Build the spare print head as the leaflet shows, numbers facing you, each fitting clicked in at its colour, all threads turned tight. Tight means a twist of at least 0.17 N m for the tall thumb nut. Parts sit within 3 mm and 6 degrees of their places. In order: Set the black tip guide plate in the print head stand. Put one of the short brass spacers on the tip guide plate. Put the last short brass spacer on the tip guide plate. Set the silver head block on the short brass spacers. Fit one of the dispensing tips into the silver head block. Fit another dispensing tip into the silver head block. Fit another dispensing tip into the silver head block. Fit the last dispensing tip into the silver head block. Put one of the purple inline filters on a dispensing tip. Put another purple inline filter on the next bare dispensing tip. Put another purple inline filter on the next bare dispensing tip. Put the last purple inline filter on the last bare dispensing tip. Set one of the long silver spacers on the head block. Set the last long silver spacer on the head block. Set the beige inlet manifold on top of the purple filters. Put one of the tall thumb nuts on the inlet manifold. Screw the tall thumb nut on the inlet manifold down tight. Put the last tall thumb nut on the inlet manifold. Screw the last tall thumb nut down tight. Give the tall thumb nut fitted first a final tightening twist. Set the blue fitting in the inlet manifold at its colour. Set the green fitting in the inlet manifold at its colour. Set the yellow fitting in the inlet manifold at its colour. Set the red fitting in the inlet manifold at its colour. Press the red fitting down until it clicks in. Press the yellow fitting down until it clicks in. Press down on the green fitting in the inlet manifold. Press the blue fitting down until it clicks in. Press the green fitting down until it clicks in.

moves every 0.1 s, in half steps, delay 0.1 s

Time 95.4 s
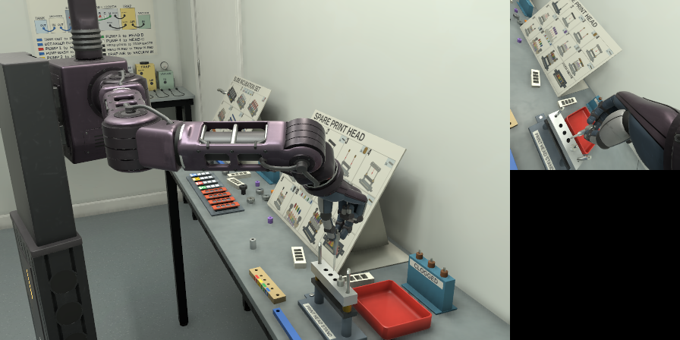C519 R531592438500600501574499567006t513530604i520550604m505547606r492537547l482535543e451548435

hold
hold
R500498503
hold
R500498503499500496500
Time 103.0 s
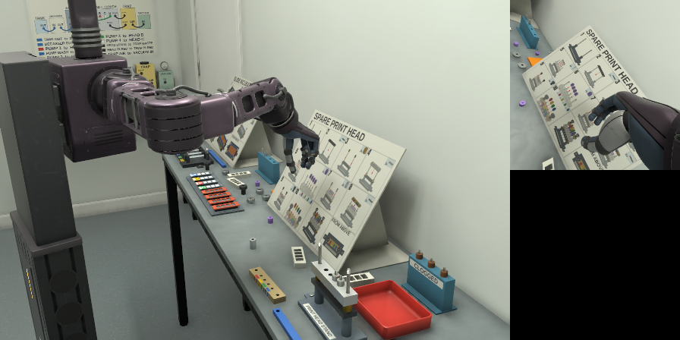C519 R521586515504600500575497566026t513520605i520558605m505559605r492534555l482533550e466543441

R483504624
R485506622
R485506622501500501500
R486506624500502503500
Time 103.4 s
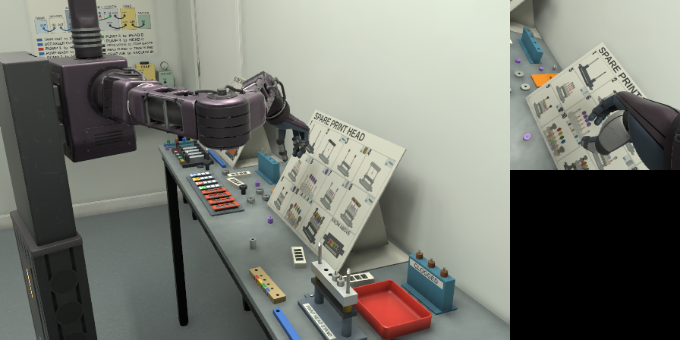C519 R518587539504600500576497565026t513520605i520558605m505559605r492534555l482533550e484545455

R485508622
R483510624e567508620
R482512622
R483512624e546470624
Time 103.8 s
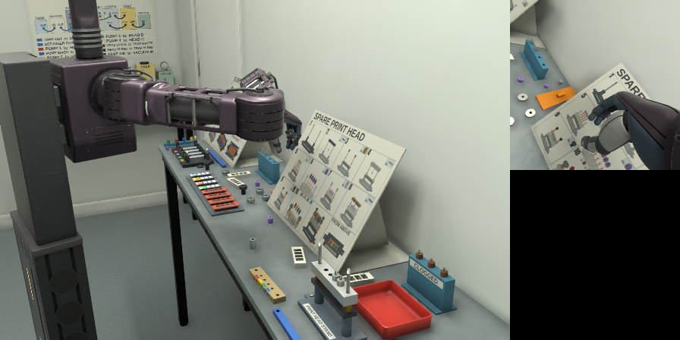C519 R515589563502600500576498565026t513520605i520558605m505559605r492534555l482533550e499549476

R482514622501500501500
R483514621
R482518620
R485518620
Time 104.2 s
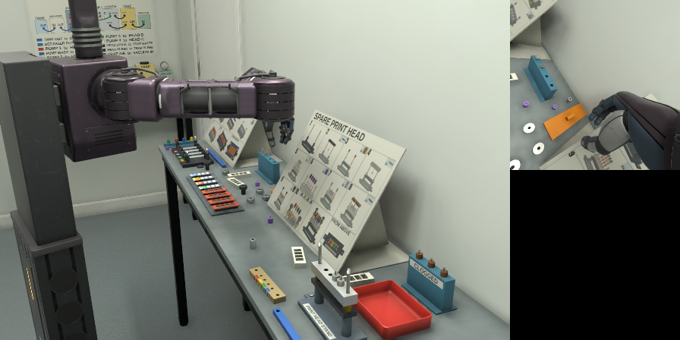C519 R512592586501600500576499565026t513520605i520558605m505559605r492534555l482533550e506546501

R483520618500502500500
R483522621
R483524618
R483528618
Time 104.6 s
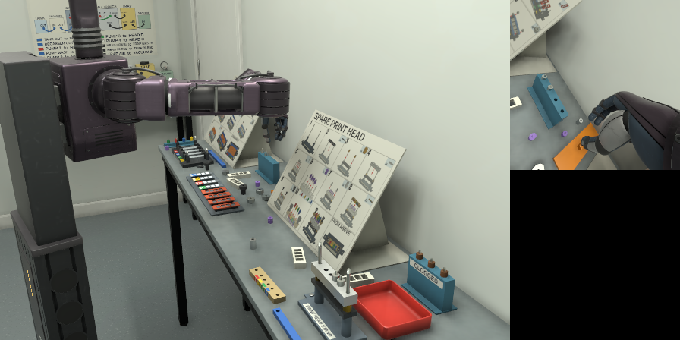C519 R509596610501600499577500564026t513520605i520558605m505559605r492534555l482533550e505549525

R484532613e460460613
R484536607e451470607
R492532592e451500588
R491536573501500501500
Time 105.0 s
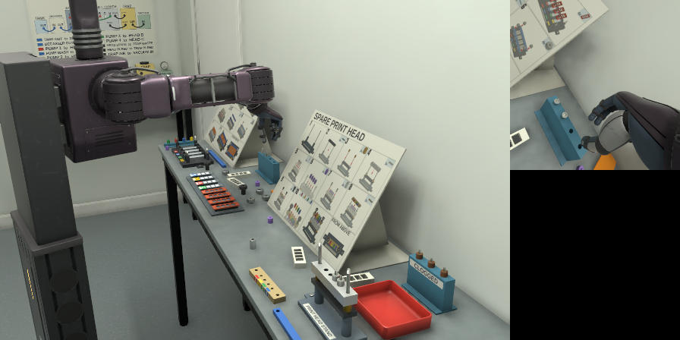C519 R506603631501600499577500564026t513520605i520558605m505559605r492534555l482533550e497546547

R495534551
R496532531
R497522514
R498510504
